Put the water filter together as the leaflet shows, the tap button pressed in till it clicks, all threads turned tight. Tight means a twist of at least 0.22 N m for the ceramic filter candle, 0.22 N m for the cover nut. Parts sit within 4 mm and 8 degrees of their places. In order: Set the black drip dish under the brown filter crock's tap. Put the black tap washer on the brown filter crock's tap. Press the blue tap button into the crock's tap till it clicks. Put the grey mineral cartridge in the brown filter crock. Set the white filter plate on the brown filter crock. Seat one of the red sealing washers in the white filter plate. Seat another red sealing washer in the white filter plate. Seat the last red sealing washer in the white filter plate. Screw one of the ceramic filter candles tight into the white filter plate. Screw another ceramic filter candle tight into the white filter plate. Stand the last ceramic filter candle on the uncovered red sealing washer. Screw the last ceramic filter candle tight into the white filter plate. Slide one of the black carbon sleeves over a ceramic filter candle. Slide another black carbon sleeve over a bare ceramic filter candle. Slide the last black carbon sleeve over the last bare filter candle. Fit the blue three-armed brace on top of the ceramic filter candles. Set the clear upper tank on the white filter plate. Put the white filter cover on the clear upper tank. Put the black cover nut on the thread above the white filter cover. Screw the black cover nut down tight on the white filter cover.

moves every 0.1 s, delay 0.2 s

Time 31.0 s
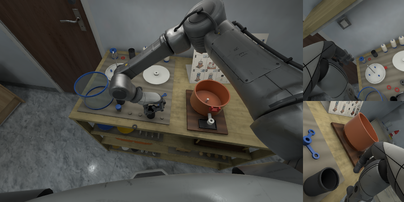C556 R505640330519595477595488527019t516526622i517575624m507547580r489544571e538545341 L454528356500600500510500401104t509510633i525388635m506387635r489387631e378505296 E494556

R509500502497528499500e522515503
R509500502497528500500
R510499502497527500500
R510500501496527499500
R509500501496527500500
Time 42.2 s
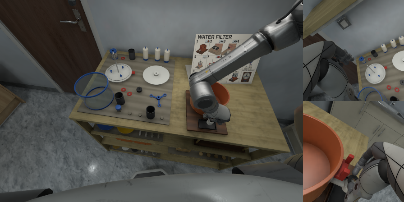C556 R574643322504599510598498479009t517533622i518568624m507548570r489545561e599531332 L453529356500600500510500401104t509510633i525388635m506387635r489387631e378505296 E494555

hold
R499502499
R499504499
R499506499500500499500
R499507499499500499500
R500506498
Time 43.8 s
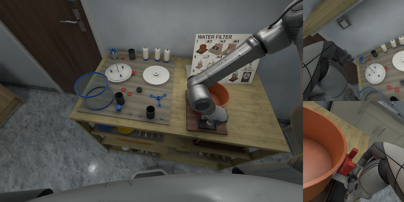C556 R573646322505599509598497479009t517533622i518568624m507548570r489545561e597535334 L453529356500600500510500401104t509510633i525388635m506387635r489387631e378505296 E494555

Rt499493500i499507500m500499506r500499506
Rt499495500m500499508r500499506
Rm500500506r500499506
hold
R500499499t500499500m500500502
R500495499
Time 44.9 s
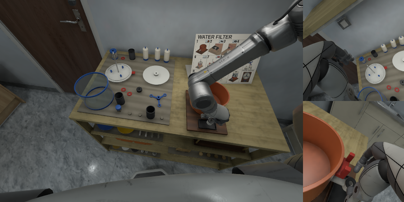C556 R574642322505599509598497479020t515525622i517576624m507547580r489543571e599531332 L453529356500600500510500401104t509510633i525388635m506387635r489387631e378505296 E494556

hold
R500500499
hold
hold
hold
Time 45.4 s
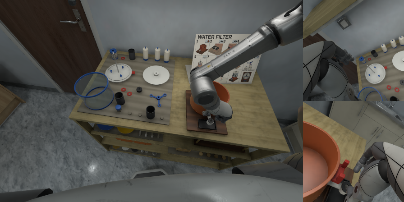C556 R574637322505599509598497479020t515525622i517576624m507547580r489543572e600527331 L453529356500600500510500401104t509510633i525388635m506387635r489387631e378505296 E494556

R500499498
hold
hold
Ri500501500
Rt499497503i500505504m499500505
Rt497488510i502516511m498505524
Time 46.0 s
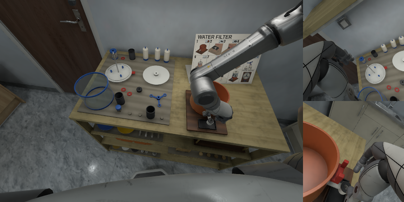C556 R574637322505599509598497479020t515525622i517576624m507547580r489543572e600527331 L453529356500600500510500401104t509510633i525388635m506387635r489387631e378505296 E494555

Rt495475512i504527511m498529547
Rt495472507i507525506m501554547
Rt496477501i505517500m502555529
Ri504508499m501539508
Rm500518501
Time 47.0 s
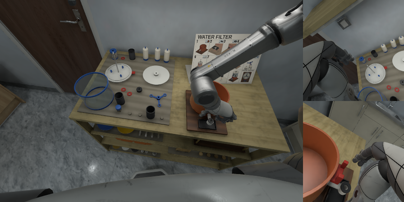C556 R574635322505599509598497479101t509492633i525609635m507609635r489543572e600527331 L453529356500600500510500401104t509510633i525388635m506387635r489387631e377505296 E494556

R483469525500486500500t502510500i500490500m500489500
R476482538499479500500t502511500i500490500m500489500
R470493547499474500500t502511500i500489500m500489500
R467500549500472500500t502511500i500489500m500489500e472495511
R466503548500471500500t502510500i500490500m500495500e471497511
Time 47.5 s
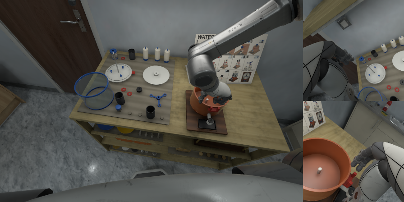C556 R565620336502600508600498505068t512508634i525593635m507591635r489543572e598513328 L453529356500600500510500401104t509510633i525388635m506387635r489387631e377506296 E494556

R465504544500471500500t500503500i500495500m500496500
R464504541500470501500t500503500i500497500m500498500
R464504536500470501500t499500500
R464505533501471500500t500506499i500496499m500496499r500500497
R462506529501471500500t500501500i500499500m500499500r500500499
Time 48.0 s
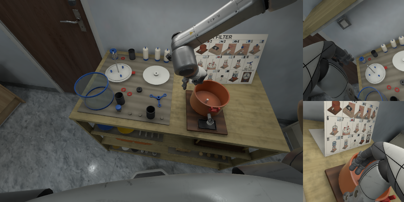C556 R546622361498600506583498556048t513518634i525582635m507582635r489543572e585511333 L453529356500600500510500401104t509510633i525388635m506387635r489387631e378505296 E494555

R461507523500471500500t500502500i500499500m500499500
R460507517500470500500t500499501i500502501m500502501r500500502e482504505
R458507513500470501500i500501500m500501500r500500501e482505505
R457507507500471501500m500501500e483506505
R457507501500471500500
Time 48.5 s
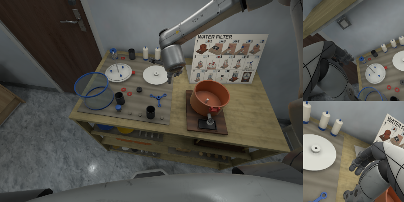C556 R524626374497600503541499591045t514520634i525581636m507581636r489543571e575513336 L453528356500600500510500401104t509510633i525388635m506387635r489387631e378505296 E494556

R456508496501471500500
R454508491500471500500
R453507485500471500500
R453507481500471501500e475506503
R452508476500470501500
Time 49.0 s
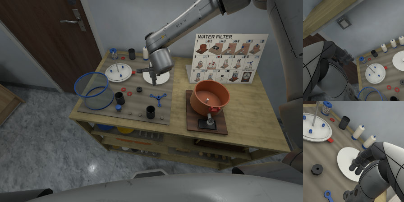C556 R499630373498600500487500599045t514520634i525582635m507582635r489543571e564516339 L453528356500600500510500401104t509510633i525388635m506387635r489387631e378505296 E494556

R451508473500470500500
R450507469500471500500
R450508467500471500500
R452511466500472500500e457506495
R456514467500475501500e457510494
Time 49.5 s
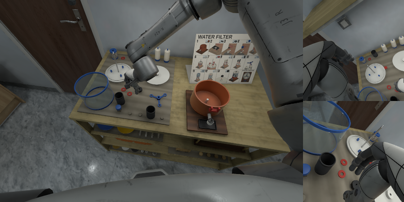C556 R472634359500600499436500577045t514520634i525582635m507582635r489543571e548518339 L454529356500600500510500401104t509510633i525388635m506387635r489387631e378505296 E494555

R465519473500480501500
R477523480500486501500
R489522489500493501500
R497516495500497501500
R501508498
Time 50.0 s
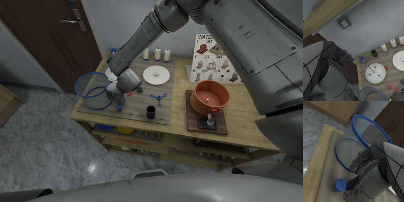C556 R454644346500600500413501549045t514520634i525582635m507582635r489543571e529523337 L454529356500600500510500401104t509510633i525388635m506387635r489387631e379505296 E494556

R501502498
hold
hold
hold
hold
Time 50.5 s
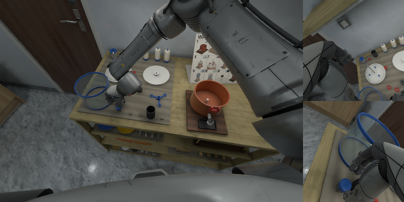C556 R453648346500600500412500548045t514520634i525582635m507582635r489543571e528528337 L454529356500600500510500401104t509510633i525388635m506387635r489387631e378505296 E494555

hold
R502499499
hold
R502499499
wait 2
R501503499
R501507499
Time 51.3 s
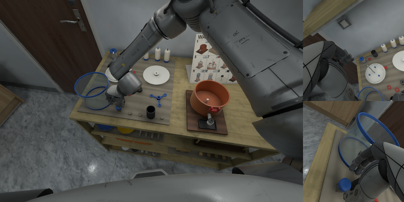C556 R453648346500600500412500548045t514520634i525582635m507582635r489543571e528528337 L454529356500600500510500401104t509510633i525388635m506387635r489387631e378505296 E494556

R501512499e502517503
R502515499t500502500i500499500m500498500e505521504
R502513499t501505500i500495500m500495500e503519503
R502508499t501505500e500511501
R501503499501500500500t501505500i500495500m500495500e498506500
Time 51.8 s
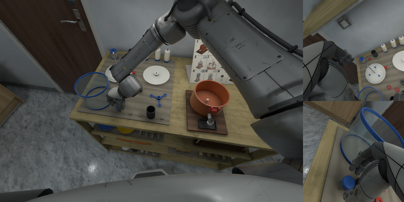C556 R453653346500600500412500548045t514520634i525581635m507581635r489543571e530534339 L454529356500600500510500401104t509510633i525388635m506387635r489387631e378505296 E494555

Rt501504500i500495500m500495500e499504500
Rt501504500i500495500m500495500
Rt501504500i500495500m500495500
Rt501504500i500495500m500495500
Rt500500499i500495500m500495500
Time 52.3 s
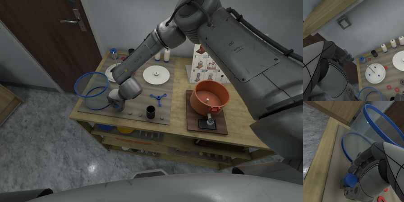C556 R453655346500600501412500548029t515527634i525573635m507573635r490543571e531537339 L454528356500600500510500401104t509510633i525388635m506387635r489387631e378505296 E494556

Rt500501500i500499500m500499500
Rt501515496i499494498m500495497r500500499
R502498498t503529491i498489496m500490495r500500497
R502495499t504537486i498484494m499485493r500500497
R501488499t504534486i498483494r500500497
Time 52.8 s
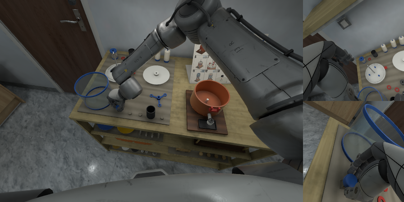C556 R453655346500600501412500548025t515528634i526570636m507569635r490543571e531537339 L454528356500600500510500401104t509510633i525388635m506387635r489387631e378505296 E494555

R501483498t503531489r500500497
R501481498t502523492i498487496m500488495r500500497
R501482499t502523492r500500497
R501486499t502524492m500489496r500501497
R501492499t502524492r500501497
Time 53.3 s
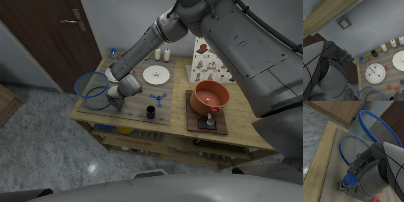C556 R453649346500600500412500548022t515531634i526570635m506569635r490543566e531531338 L454528356500600500510500401104t509510633i525388635m506387635r489387631e378505296 E494555

R502496499t502524492
Rt502524492r500501498
Rt502524492
Rt502524492r499501499
R501499499t502524492r499502499
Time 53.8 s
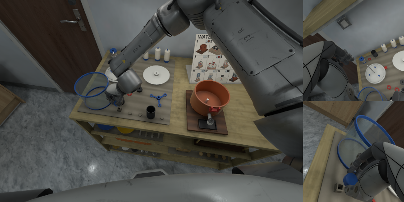C556 R454645346500600500412500547022t515531634i526570635m506569635r489545561e531527338 L454528356500600500510500401104t509510633i525388635m506387635r489387631e378505296 E494555

R502495499500501500500t502524492
R505490498500503500500t502524492
R513485496500508500500t502524492
R522483494500514500500t502524492
R532486492500520500500t502525492i498486496m500488495
R538488491500525500500t502529490i497484495m500486494
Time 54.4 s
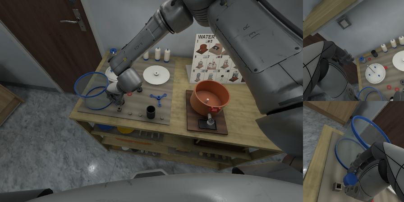C556 R456641345500600500415500553022t515531634i526570635m506569635r489547560e535525338 L454528356500600500510500401104t509510633i525388635m506387635r489387631e378505296 E494555

R541489490500527500500t503532487i497482494m500484493
R542490490500528499500t503534487m499484493e520500502
R542491490500529499500t503534487e515499501
R542491490500529499500t503533487e515500501
R542491490500528499500t503533486e513501500
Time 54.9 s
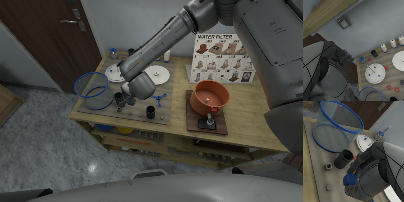C556 R475634341499600500447500585022t515531634i526570635m507569635r489547560e550526341 L453529356500600500510500401104t509510633i525388635m506387635r489387631e378505296 E494556

R542492490500528499500t503533486
R542491490500528498500t503533486i497482493
R542491490500528498500t503533487
R543491490500529499500t503533487
R542492490500529499500t503533487
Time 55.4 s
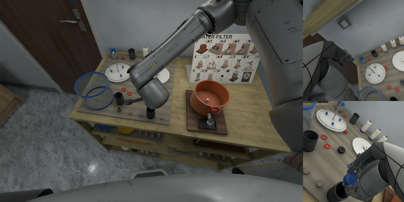C556 R498629337499600500498500600021t515532634i526570635m506569635r489547560e559526341 L453528356500600500510500401104t509510633i525388635m506387635r489387631e378505296 E494556

R542492490499529499500t503533487
R542491490499528499500t503533487
R542491490500528498500t503533487
R542491490500529498500t503533487e526499496
R541491491499529499500t503533487e529498493
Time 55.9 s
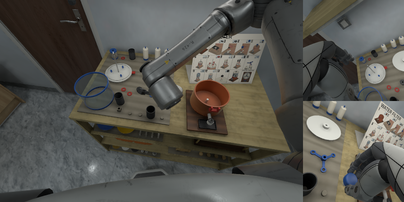C556 R521624332499600500550500586021t515532634i526570635m506569635r489547560e571527341 L453528356500600500510500401104t509510633i525388635m506387635r489387631e378505296 E494556

R541492490499528499500t503533487e533498491
R542492490499528499500t503533487
R542491490500529499500t502533487
R542491490500529499500t502533487
R542492490499529499500t502533487
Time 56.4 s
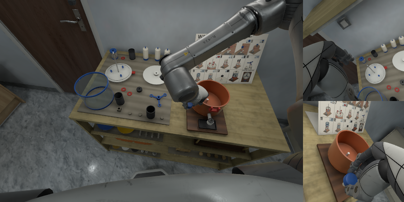C556 R544619327500600500587500549021t515532634i526570635m506569635r489547560e589526336 L453528356500600500510500401104t509510633i525388635m506387635r489387631e378505296 E494556

R541495491499528500500t502533487
R539500491500527500500t502533487
R533511492500523499500t502530489i497483495m500486494
R526522494500517499500t501523492i498487496m500489496e517512490
R516531496499511499500t501525491i498486495m500488495e507517499
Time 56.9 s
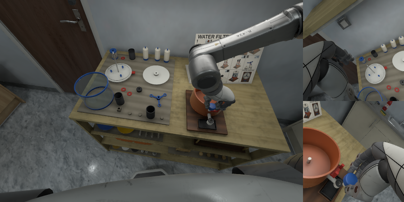C556 R566616322500600500600500497021t515531634i526570635m506569635r489547560e611525324 L453528356500600500510500401104t509510633i525388635m506387635r489387631e378505296 E494555

R506535498500505500500t501528489i498484494m499486494e498521506
R501528499t502532488i497482494m499485493e495518507
R500517499500500500500t502533487m499484493e495513505
R500507498t502533487i497482494
R500501498t501526491i498485495m500488495
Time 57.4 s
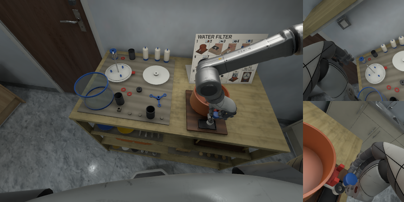C556 R574632321501600499598499479022t515531634i526570635m506569635r489547560e615535323 L453529356500600500510500401104t509510633i525388635m506387635r489387631e377505296 E494555

Rt500523493i498486496m500489496
Rt500523493
Rt500524492
Rt500524492i498487496
R499499499t500524492
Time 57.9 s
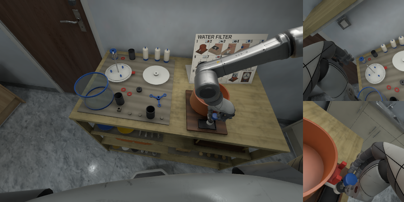C556 R574635321501600499598499479022t515531634i525570635m507568635r489547560e615536323 L453529356500600500510500401104t509510633i525388635m506387635r489387631e377505296 E494556

R498499499t500524492
Rt500524492
Rt500524492
Rt500524492
Rt500524492
Rt500524492
R500501499501500499500t500524492
R500502498t500524492
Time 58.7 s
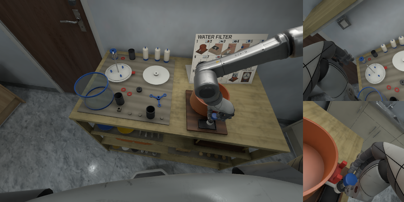C556 R573635321501600499598499479022t515531634i525570635m507568635r489547560e614536324 L453529356500600500510500401104t509510633i525388635m506387635r489387631e377505296 E494555

R500502498502500499500t500524492
R499502498t500524492
R499503498t500524492
R500504499t500524492
R500506499t500524492
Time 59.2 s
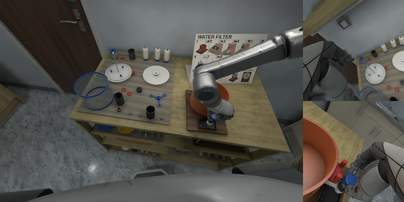C556 R574636321502600501598498479022t515531634i525570635m507568635r489547560e613538325 L453529356500600500510500401104t509510633i525388635m506387635r489387631e377505296 E494555

R500508499t500524492
R500508499t500524492
R500507499t500524492
R500505499t500524492
Rt500524492
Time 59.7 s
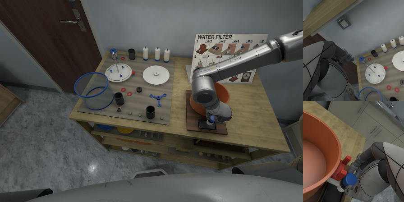C556 R574640321502600501598498479022t515531634i525570635m507568635r489547560e613541325 L453529356500600500510500401104t509510633i525388635m506387635r489387631e377505296 E494555

R499500499t500524492
Rt500524492
Rt500524492
Rt500524492
R500500499t500524492
R500502499t500524492
R500503499t500524492
R500504499t500527491i498485495m499488495
R500505499t501531489i498483494m499486494
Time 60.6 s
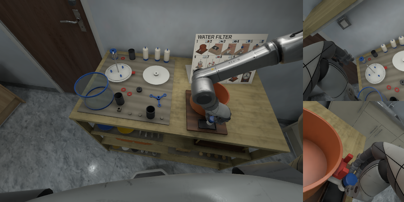C556 R574642321502600501598498479022t515531634i525570635m507568635r489547560e612542326 L453529356500600500510500401104t509510633i525388635m506387635r489387631e378506296 E494555

R500506499t501534487i497482493m499485493
R500506499t501534486
Rt501533487
R500505499t501533487
R500502499t501533487
